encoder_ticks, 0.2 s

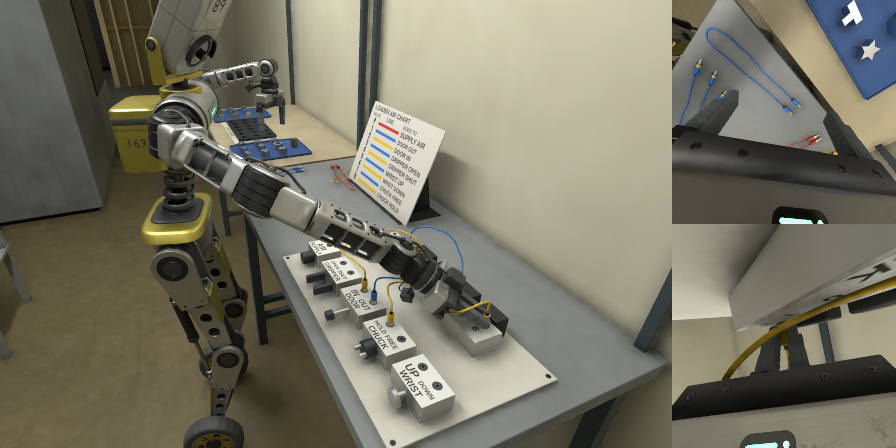R joints 80 52 -115 51 25 -23 96, 652 -570 945, 75 -43 -50, 50 86 0, 11. L joints 107 106 -94 125 93 -103 -21, 260 440 1067, 0 0 -100, 64 77 0, 110. Torso joints 476. Base. Camera 281 -1122 1491, 13 86 -49, 99 -14 0
2958,2636,734,2629,2331,1790,3141,11,3262,3257,984,3470,3111,877,1814,110,476,0,0,2048

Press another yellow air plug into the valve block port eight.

2975,2638,712,2640,2368,1790,3114,26,3262,3257,984,3470,3111,877,1813,110,476,0,0,2048
